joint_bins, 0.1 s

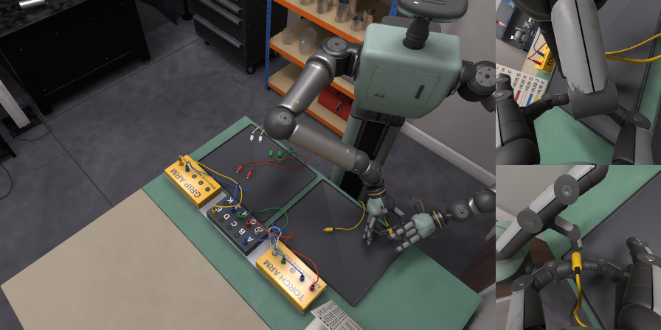R joints 87 24 -114 118 -27 -42 -129, 494 86 86, 49 52 -70, 44 -84 -32, 8, tips 0 -16 129, 23 79 144, 0 10 131, -23 86 142. L joints 58 64 -92 116 -10 1 95, 505 88 80, 38 -78 -49, -69 11 -71, 24, tips 0 22 128, 23 -99 132, 0 -20 130, -23 -100 131. Torso joints 808. Base. Camera 1177 -205 1271, -56 -18 -81, -29 96 -1

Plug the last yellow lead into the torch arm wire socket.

128 128 128 128 128 128 128 0 128 128 128 128 128 128 128 128 128 128 128 128 128 128 128 128 128 128 128 46 128 128 128 128 128 128 128 128 128 128 128 128 128 128 128 128
